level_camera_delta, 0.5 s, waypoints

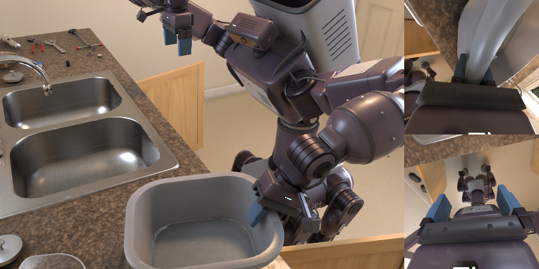R -72 389 1118, 0 100 0, -44 0 90, 94. L 121 574 585, -49 87 -7, -86 -50 -10, 23. Camera 671, 0 53 85, 100 0 0

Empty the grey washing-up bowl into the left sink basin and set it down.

R500500501 L464422507494501468477
